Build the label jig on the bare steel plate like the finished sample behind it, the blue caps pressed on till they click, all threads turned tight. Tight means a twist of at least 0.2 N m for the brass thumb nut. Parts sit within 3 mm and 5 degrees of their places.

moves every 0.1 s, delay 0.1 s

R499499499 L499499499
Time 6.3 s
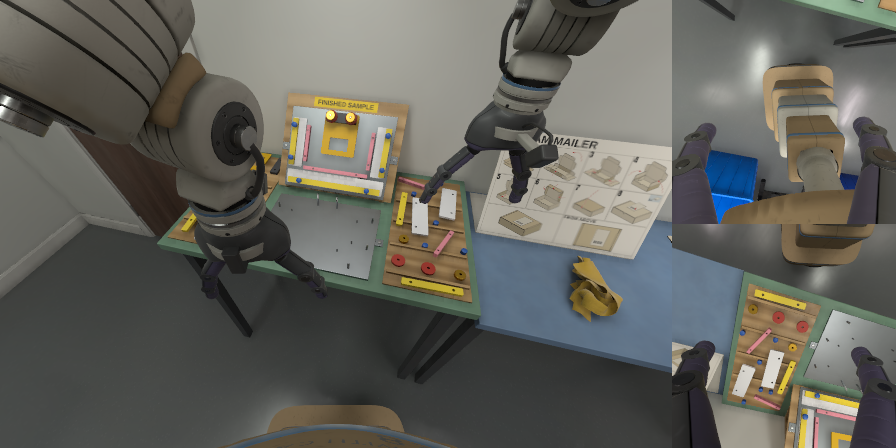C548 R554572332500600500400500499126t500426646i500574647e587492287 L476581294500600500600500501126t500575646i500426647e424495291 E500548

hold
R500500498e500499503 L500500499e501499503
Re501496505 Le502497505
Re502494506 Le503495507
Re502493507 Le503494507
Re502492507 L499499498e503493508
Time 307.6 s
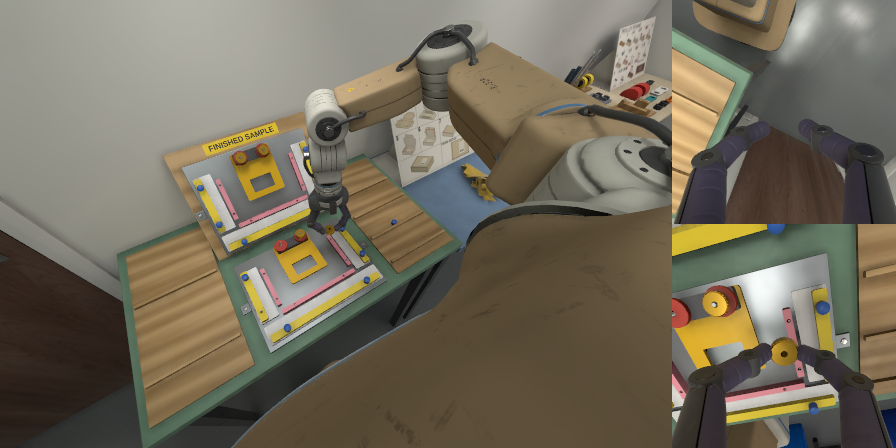C552 R491637353500600500591500542020t500482645i500518646e536541353 L398622233500600500457500410026t500521646i500479647e376525192 E457552

R453498489501462500500
R454500489500467501500
R459502490500473501500
R471505493500481501500
R483506496501488501500
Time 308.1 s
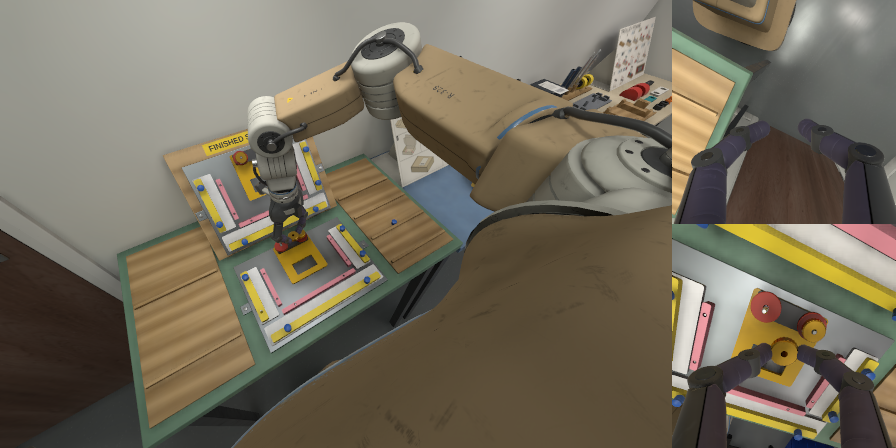C552 R469638348500600499553500585020t500482645i500518646e515541345 L398622233500600500457500410026t500521646i500479647e376525193 E457552

R493504498
R499501499500498500500
hold
hold
hold
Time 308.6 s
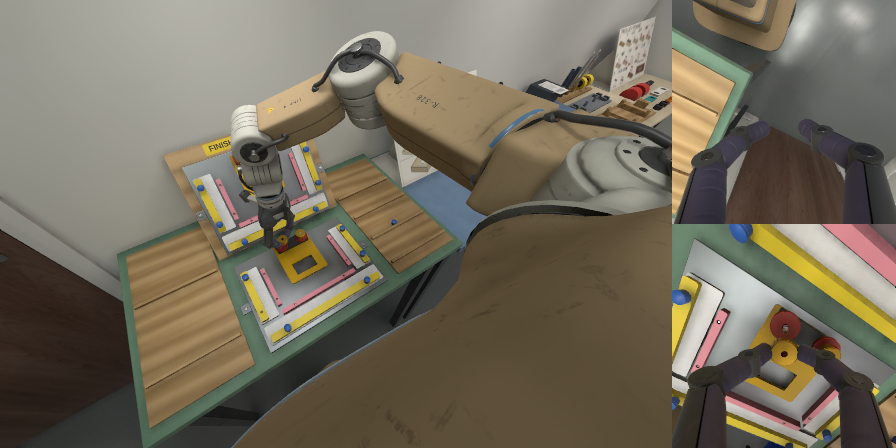C552 R465640347500600500546500589020t500482645i500518646e512542344 L398622233500600500457500410026t500521646i500479647e376525192 E457552

R501499499
R500499500
R497500502
R495501503
R494501503
R496501502
R498502501
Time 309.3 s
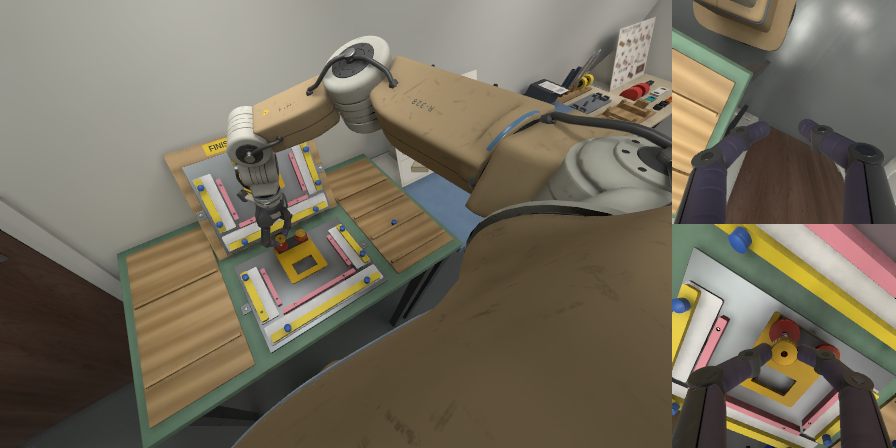C552 R463641349500600500546500589020t500482645i500518646e510543342 L398622233500600500457500410026t500521646i500479647e376525192 E457552

R501504500
R502504499
R502505500
R502508500
R502509499
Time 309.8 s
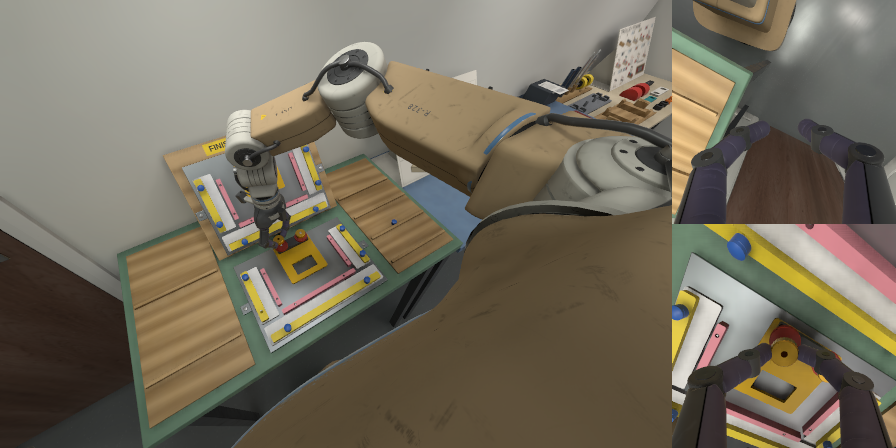C552 R462643349500600500546500589020t500482645i500518646e509544341 L398622233500600500457500410026t500521646i500479647e376525193 E457552

hold
hold
hold
R501499500501523500500
R501499500501546500500
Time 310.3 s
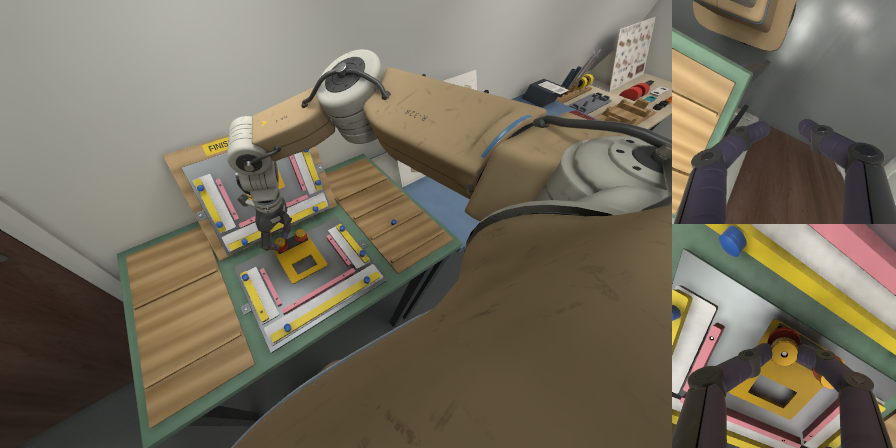C552 R462645349500600500549500587020t500482645i500518646e508546341 L398622233500600500457500410026t500521646i500479647e376525193 E457552

R501499500500558501500
R501498500500559501500
R501499500500560500500
R501499499500560500500i500477490
R501498499500560500500
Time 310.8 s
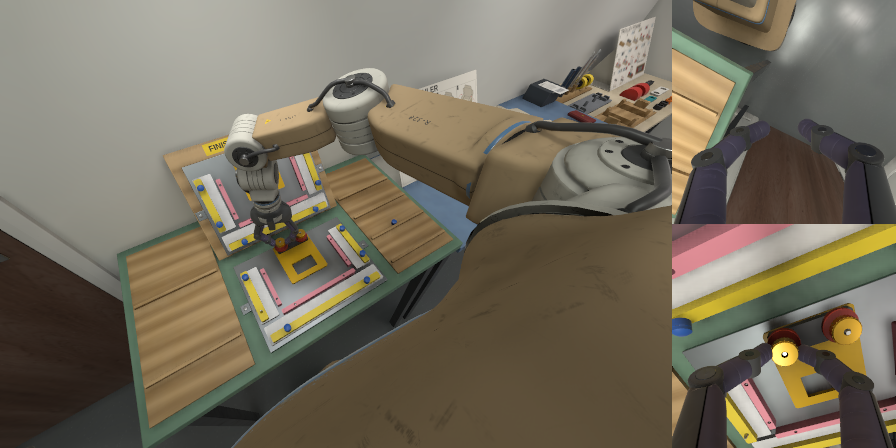C552 R462645349500600500600500495020t500482645i500519646e510552341 L398622233500600500457500410026t500521646i500479647e376525193 E457552

R501499499500559501500
R501499499500559501500
R501499499500559500500
R501499499500559500500e496502497
R501499499500558500500e497498498
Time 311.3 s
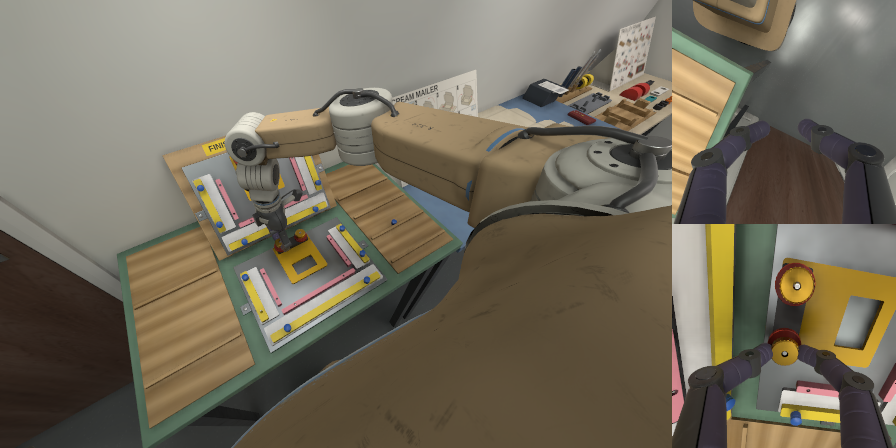C552 R462645349500600500546500411020t500482645i500519646e511556340 L398622233500600500457500410026t500521646i500479647e376525193 E457552

R501498499500558501500
R501498499500558501500e498501499
R501499499500560500500e496498498
R501499499500559500500
R501499499500558500500e497501497
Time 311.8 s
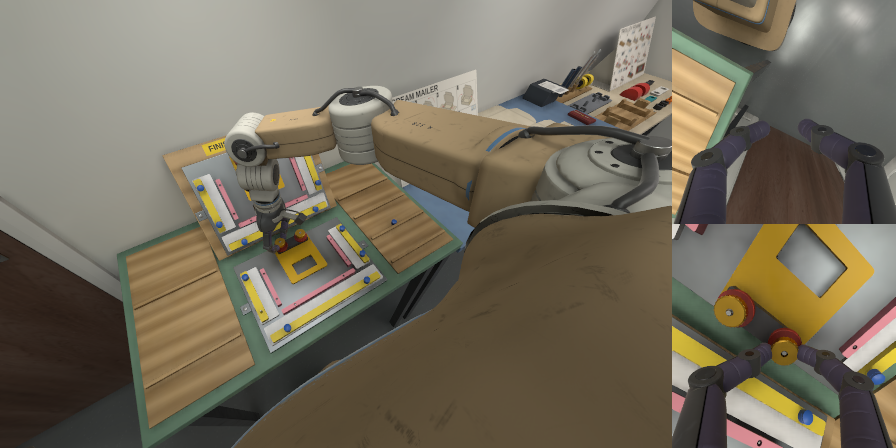C552 R462645349500600501447501415020t500482645i500518646e511556341 L398622233500600500457500410026t500521646i500479647e376525192 E457552

R501499499500559501500e497498499
R501499499500559501500
R501498499500559501500e497502499
R501499499500558500500e496500497
R501499499500559500500
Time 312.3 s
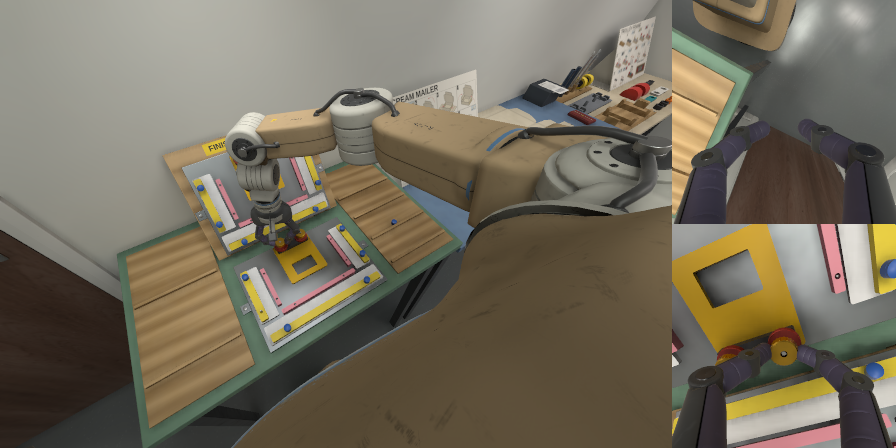C552 R462645349500600501400500503020t500482646i500518646e511556340 L398622233500600500457500410026t500521646i500479647e376525192 E457552

R501498499500559501500e498501499
R501499499500560501500e498499499
R501499499500558501500
R500499499500559501500e498503498
R501499499500560501500
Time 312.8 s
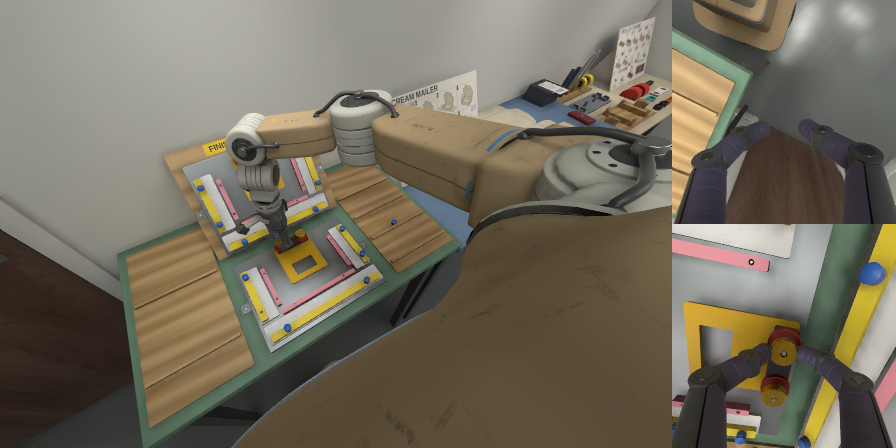C552 R463645349500600500443500582020t500482646i500518646e511557341 L398622233500600500457500410026t500521646i500479647e376525193 E457552

R500498499500555500500
R501499499500535500500
hold
hold
hold
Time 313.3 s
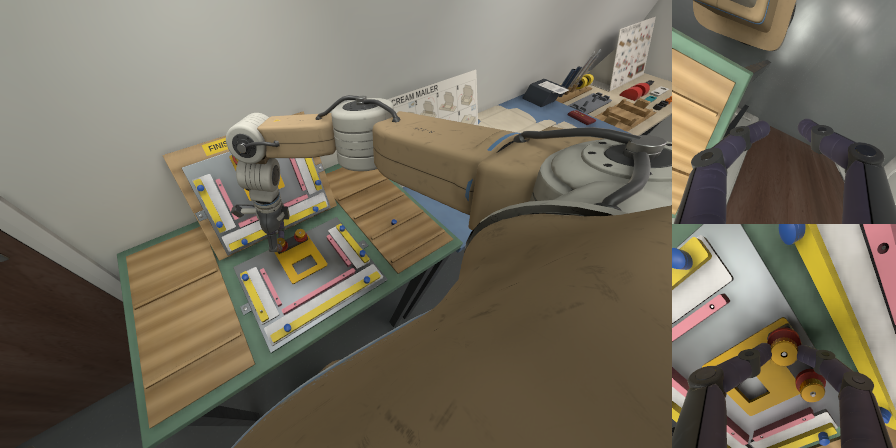C552 R463645349500600500503500600020t500482646i500518646e511559340 L398622233500600500457500410026t500521646i500479647e376525193 E457552

R501499499500493500500t500508497i500488496
R501499499500483500500t500499500i500499500
R501499499500465500500t500498500i500502500
R501499499500448500500t500496500i500504500
R501498499500441500500
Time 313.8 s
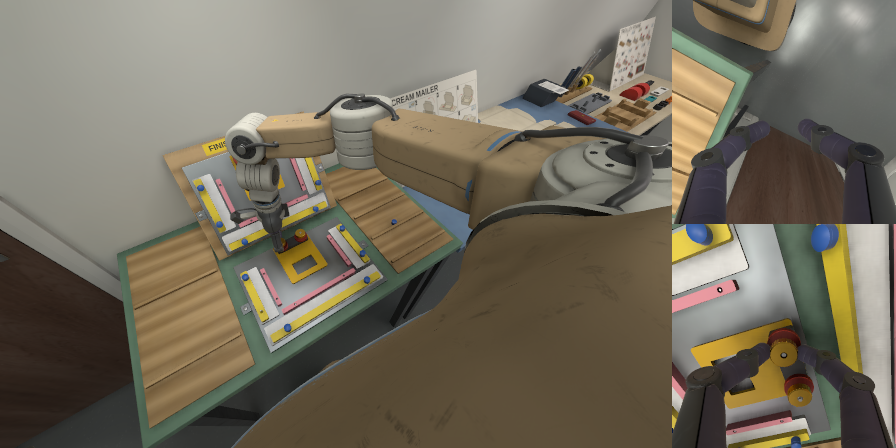C552 R462645349500600500459500591025t500479646i500520646e511557340 L398622233500600500457500410026t500521646i500479647e376525193 E457552

R502498500500439500500
R502498500500438500500e496488501
R502499499500438500500
R502499499500439500500t500499500i500501500
R502499499500439500500
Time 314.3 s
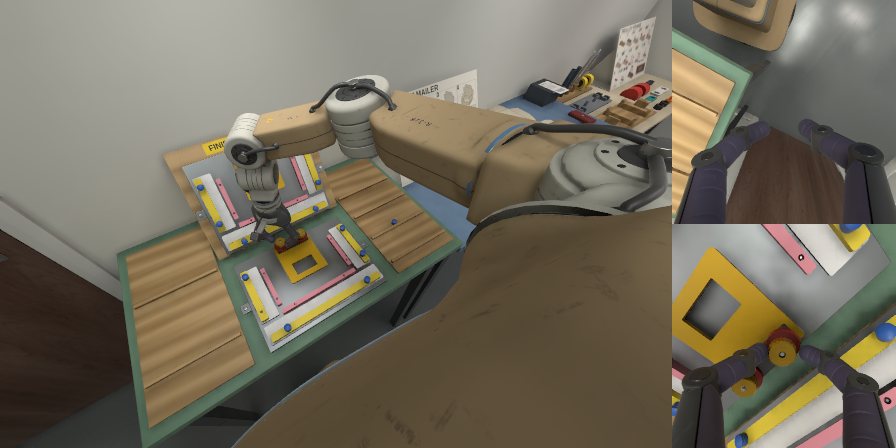C552 R462645349500600501400500507029t500477646i500522646e510552341 L398622233500600500457500410026t500521646i500479647e376525192 E457552

R502498500500439500500
R502498499500439499500e492487497
R501498499500437500500
R501498500500439500500
R502498500500439500500
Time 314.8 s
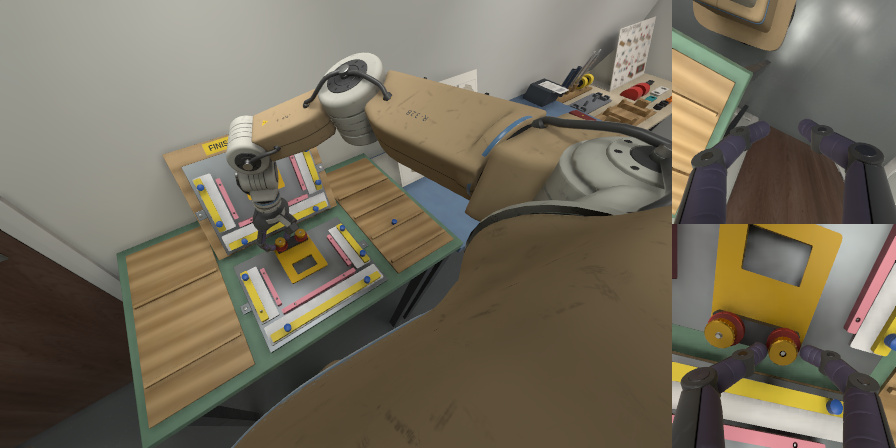C552 R462645349500600500440500420030t500476646i500523646e509547341 L398622233500600500457500410026t500521646i500479647e376525192 E457552

R502499499500439500500
R502499499500438500500e496495497
R501499499500438500500e496499497
R501498499500439500500e497501498
R502498500500439500500e497502499
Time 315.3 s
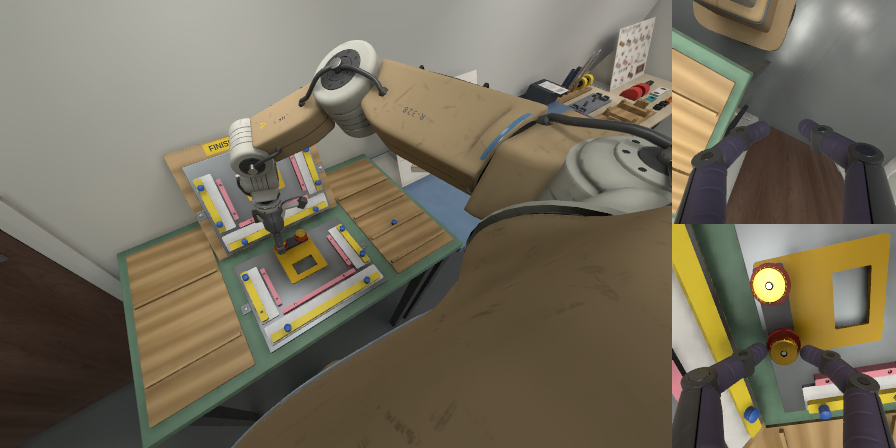C552 R462645349500600500552500415030t500476646i500523646e507543340 L398622233500600500457500410026t500521646i500479647e376525192 E457552

R502498500500439500500e498503499
R502499499500438500500e498504499
R501499499500438500500
R502499500500439500500e497498497
R501498500500439500500e498500497
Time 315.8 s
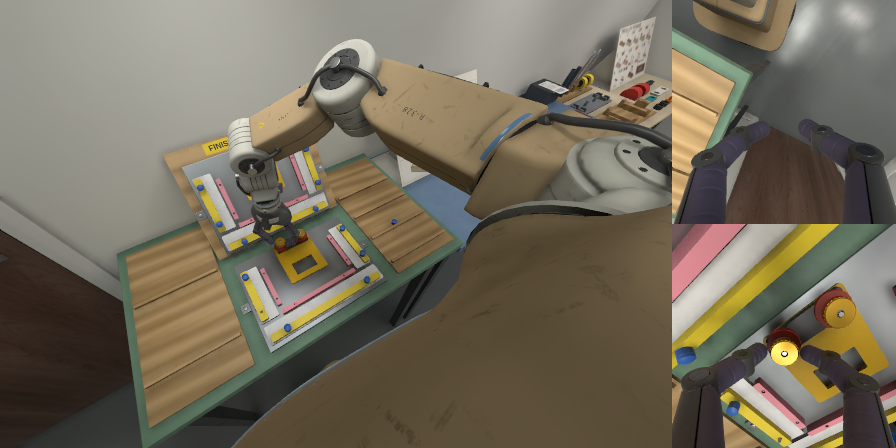C552 R462645349500600500600500496030t500476646i500523646e507543340 L398622233500600500457500410026t500521646i500479647e376525192 E457552

R502499499500438500500e498504499
R501499499500439500500e498503498
R502499500500438500500e498503499
R501498500500438501500
R502499499500443501500
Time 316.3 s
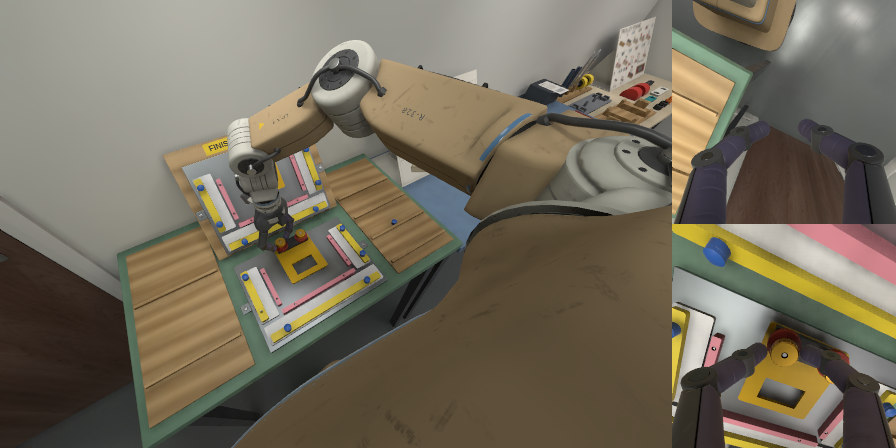C552 R462645349500600500540500592030t500476646i500523646e507542340 L398622233500600500457500410026t500521646i500479647e376525192 E457552

R502498499500463500500
hold
hold
hold
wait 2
R503499500
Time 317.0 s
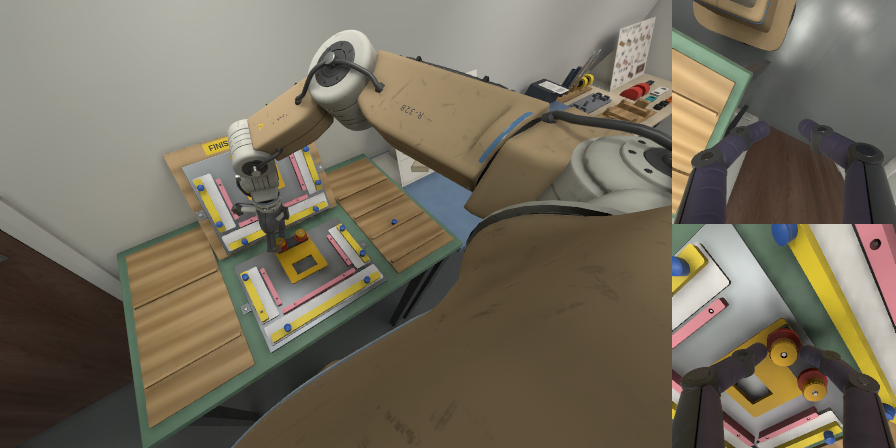C552 R463645349500600500508500600030t500476646i500523646e506540340 L398622233500600500457500410026t500521646i500479647e376525192 E457552

R504500500
hold
R502499499
hold
Rt500503500i500497500
R501498499500501500500t500504500i500496500
R500498499500503500500
R500498499500506500500t500504500i500496500
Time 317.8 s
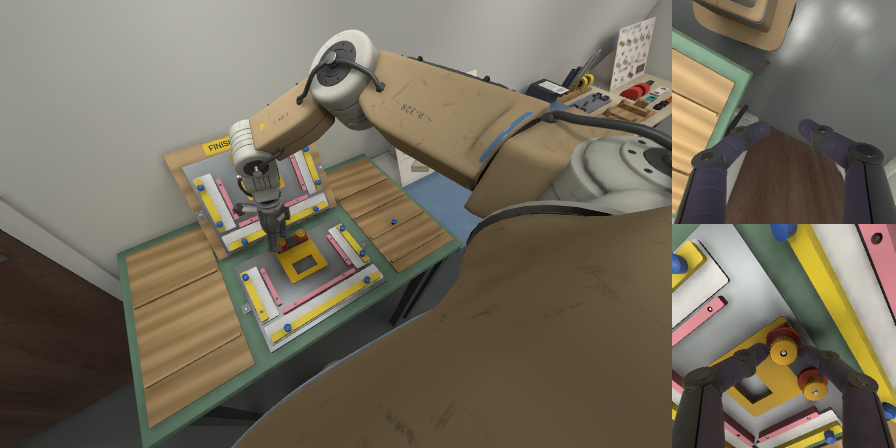C552 R463645349500600500509500600026t500478646i500521646e506540340 L398622233500600500457500410026t500521646i500479647e376525192 E457552

R501498499500511500500t500501500i500498500
R502499500500528501500t500507498i500488496
R502499500500547501500t500513495i500479492
R502499500500558500500t500515494i500476490
R501499499500560500500t500516493i500477490
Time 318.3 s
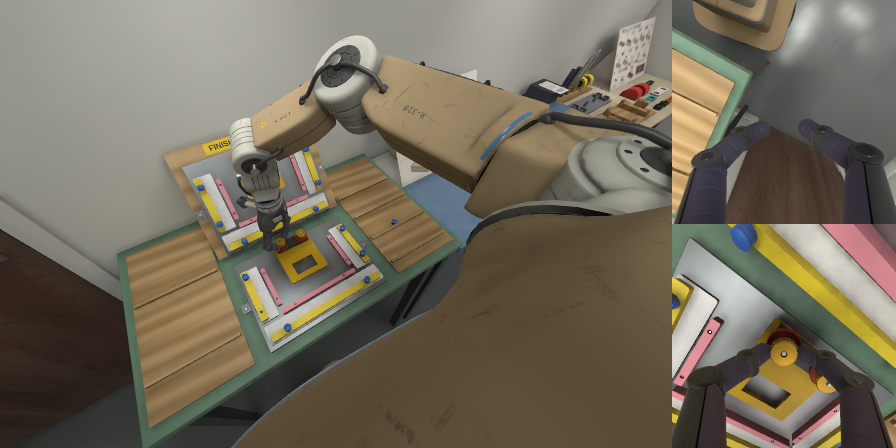C552 R463645349500600500547500588021t500481646i500518646e508543341 L398622233500600500457500410026t500521646i500479647e376525192 E457552

R501498499500562500500t500516494
R501498499500562500500
R501498499500562500500
R501498499500561500500
R502498500500562500500
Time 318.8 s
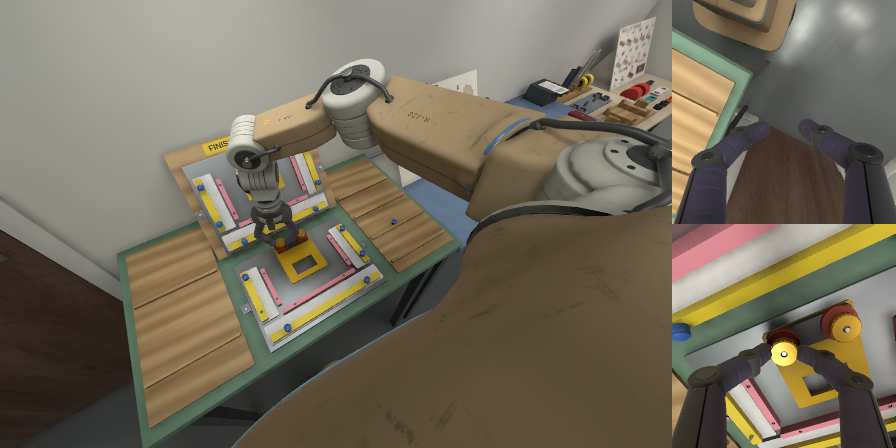C552 R463645349500600500600500501019t500482645i500518646e510549341 L398622233500600500457500410026t500521646i500479647e376525192 E457552

R502499499500562500500
R501499499500561500500
R502498499500562500500
R502498499500562500500
R502499499500560500500e498504497
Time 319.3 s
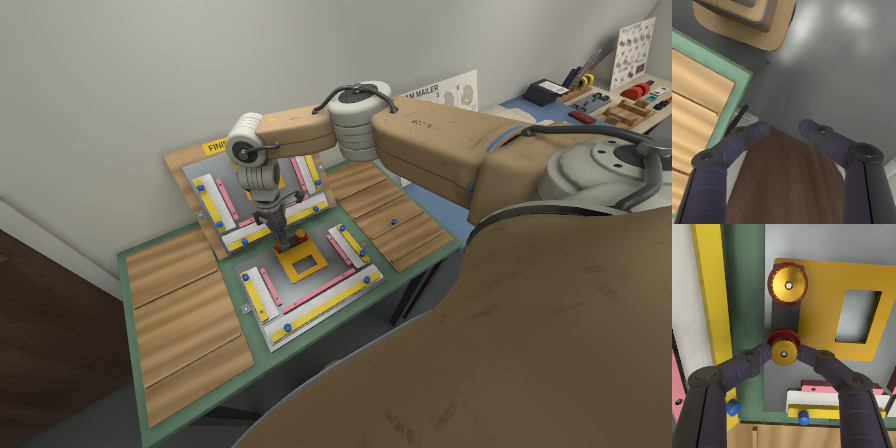C552 R463645349500600500537500407019t500482646i500518646e511556341 L398622233500600500457500410026t500521646i500479647e376525192 E457552

R502499499500562500500e496499498
R502498499500561500500e496496499
R502498499500561500500
R502498499500562500500e497501498
R502498499500562500500e497499498
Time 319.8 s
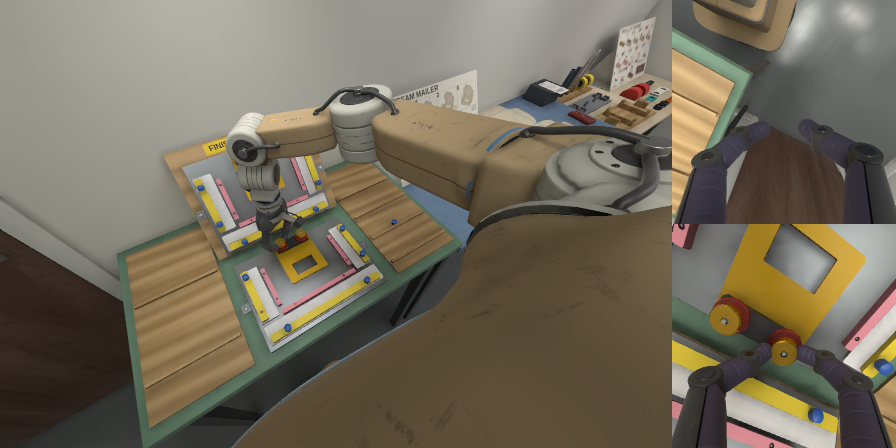C552 R463645349500600500443500418019t500482646i500518646e511556341 L398622233500600500457500410026t500521646i500479647e376525192 E457552

R502498499500561500500
R501498499500562500500e498500497
R502499499500561501500e498500499
R502498499500560501500e498499500
R502498499500562500500
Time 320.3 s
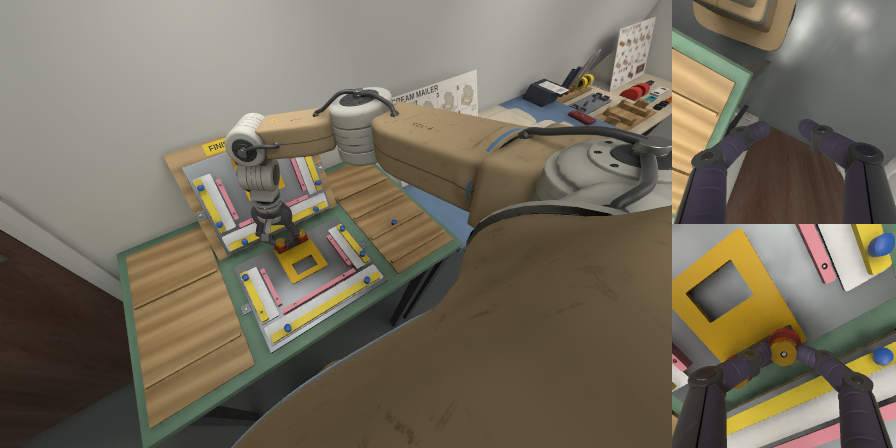C552 R463646349500600500401500512019t500482646i500518646e511556341 L398622233500600500457500410026t500521646i500479647e376525192 E457552

R501499499500561500500e497503497
R501499499500561500500
R501498499500560501500
R501498499500560501500
R502499499500541500500
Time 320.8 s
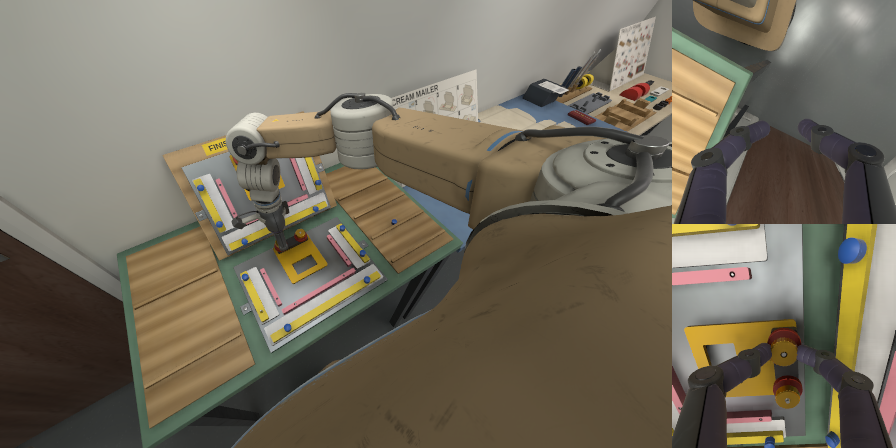C552 R463645349500600500466500594019t500482646i500518646e512558340 L398622233500600500457500410026t500521646i500479647e376525192 E457552

R502498499500519500500
R501498499
hold
Rt500513495i500481493
R501498499500494500500t500506498i500492497
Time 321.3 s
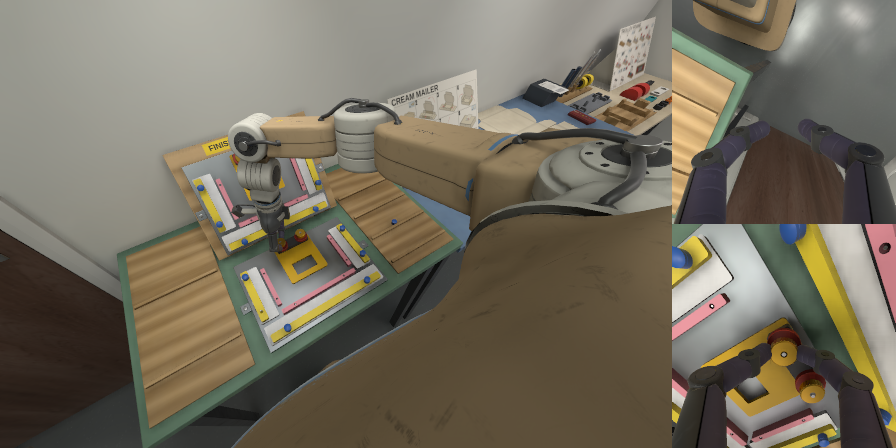C552 R463645349500600500502500600019t500482646i500518646e512560340 L398622233500600500457500410026t500521646i500479647e376525192 E457552

R501498499500487500500t500499500i500501500
R501499499500470500500t500497500i500502500
R502499499500453500500t500496500i500503500
R502498499500442500500e496488501
R502498499500440500500e496482502
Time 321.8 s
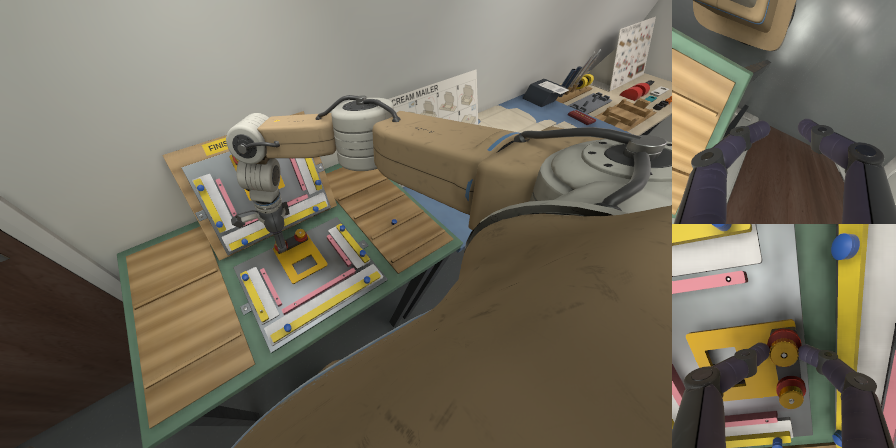C552 R463645349500600500454500589027t500478646i500521646e511559340 L398622233500600500457500410026t500521646i500479647e376525192 E457552

R502498500500438500500i500501500
R502499500500438500500t500499500i500501500
R501498499500439500500i500502500
R502499499500438500500
R502498499500438500500
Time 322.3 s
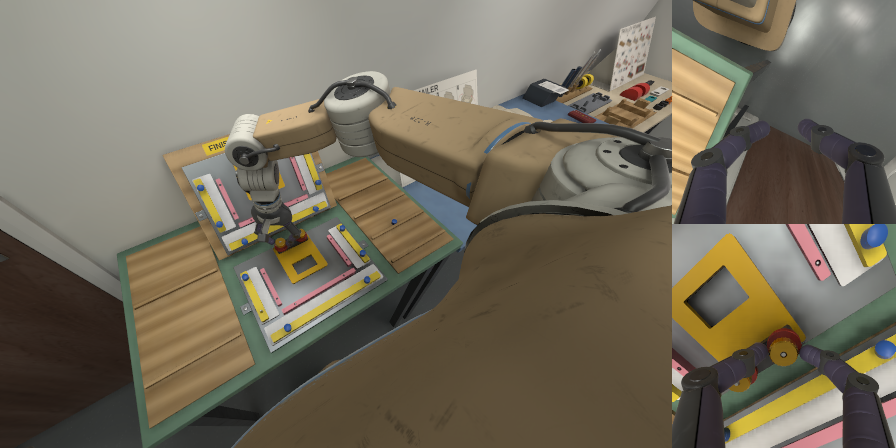C552 R463645349500600500400500500030t500476646i500523646e510552341 L398622233500600500457500410026t500521646i500479647e376525192 E457552

R502499499500438500500
R501498499500438500500
R501498500500439500500
R502498500500439500500
R502499500500440500500
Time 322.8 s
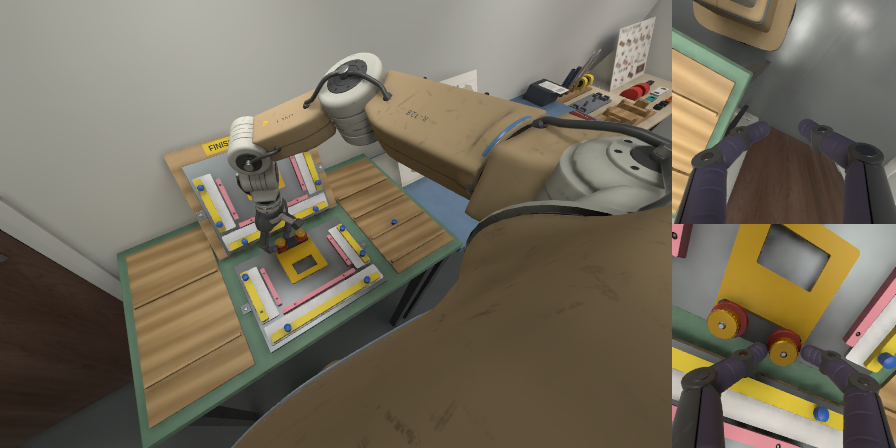C552 R463645349500600500465500406031t500476646i500524646e508546341 L398622233500600500457500410026t500521646i500479647e376525192 E457552

R502499499500439500500
R501498499500438500500e495496497
R502498499500439500500e498499498
R502499499500439500500e499501498
R501499500500439500500e497503498
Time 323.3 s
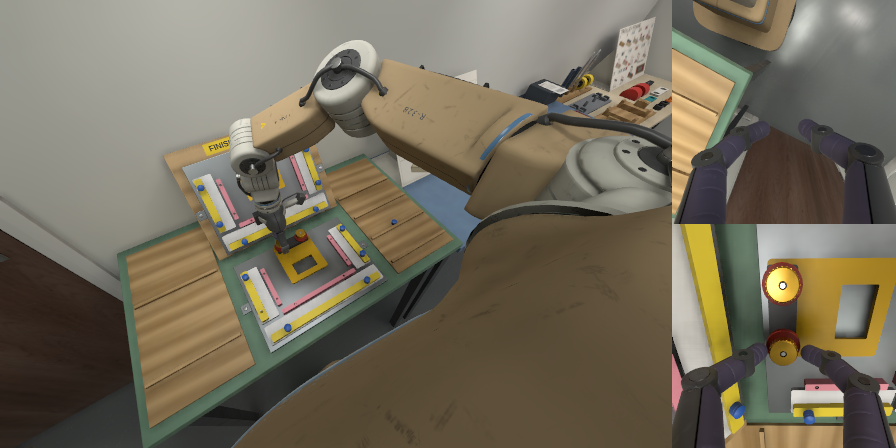C552 R463645349500600500566500425031t500476646i500524646e507543341 L398622233500600500457500410026t500521646i500479647e376525193 E457552

R501499500500438500500
R502499499500438500500e498500498
R502498499500438500500e498503499
R502499499500439500500e498504499
R501499500500440501500e499501499
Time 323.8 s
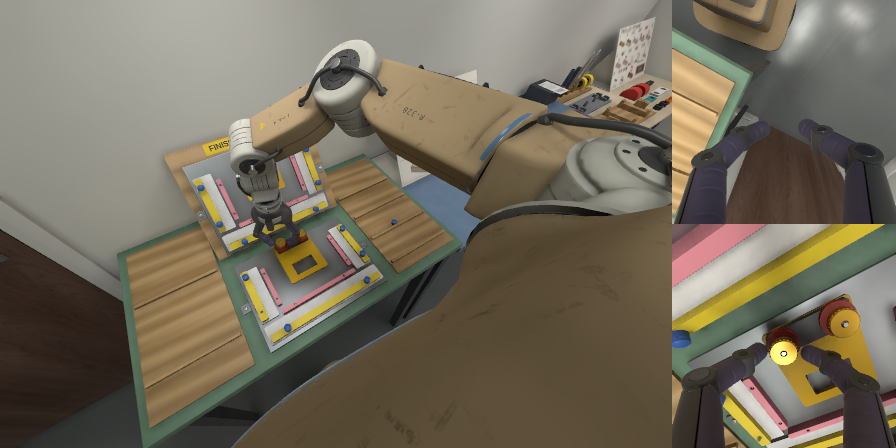C552 R463645349500600500597500524031t500476646i500524646e507543340 L398622233500600500457500410026t500521646i500479647e376525192 E457552

R501498500500438501500e499502500
R502499500500438500500e498501498
R502499500500439500500
R501498499500439500500
R502498498500458500500
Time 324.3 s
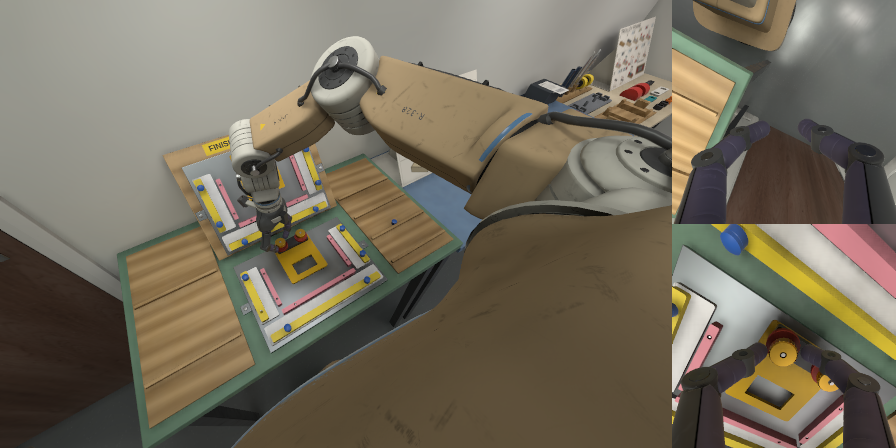C552 R463645349500600500533500594031t500476646i500524646e507542340 L398622233500600500457500410026t500521646i500479647e376525192 E457552

R502498500500482500500
R502499500
hold
Rt500503500i500497500
R501499499500502501500t500504500i500496500
R501499500500503501500t500504500i500496500
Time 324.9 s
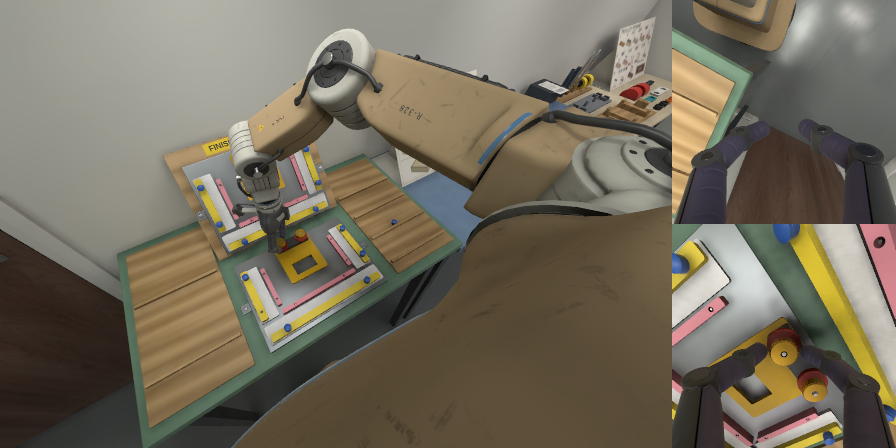C552 R463645349500600500507500600030t500477646i500523646e506540339 L398622233500600500457500410026t500521646i500479647e376525192 E457552

R502499500500507500500t500504500i500496500
R502498500500512500500t500504500i500496500
R502499500500528500500t500499500i500495500
R502499500500547500500t500505498i500493497
R502499500500558500500t500511496i500485494
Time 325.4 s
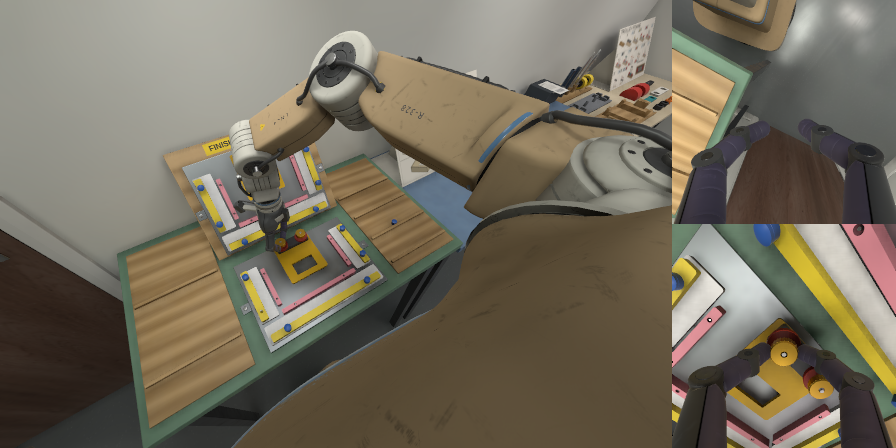C552 R463645349500600500528500596022t500480646i500519647e507541340 L398622233500600500457500410026t500521646i500479647e376525193 E457552

R501499499500562500500t500518493i500477490
R501498499500561500500
R502498499500561500500i500477490
R502499499500560500500
R502498499500562500500
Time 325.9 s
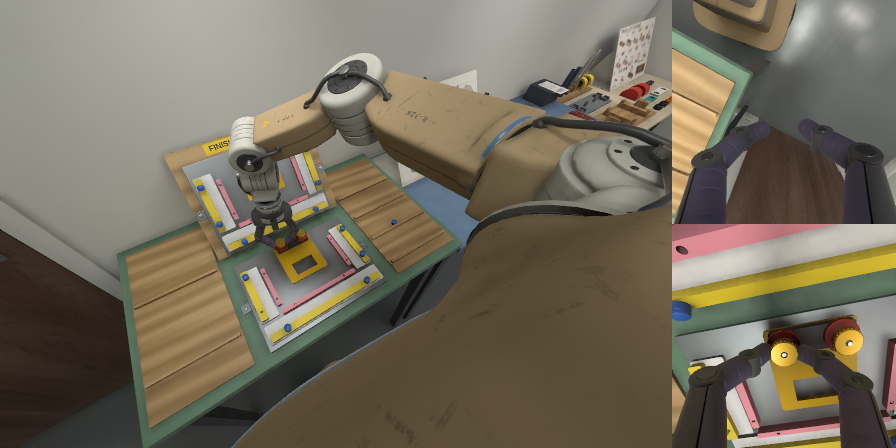C552 R463646349500600500599500511019t500482646i500518646e510549341 L398622233500600500457500410026t500521646i500479647e376525192 E457552

R501498499500561500500
R501499499500562500500
R501498499500561500500
R501498499500561500500
R501498499500561500500
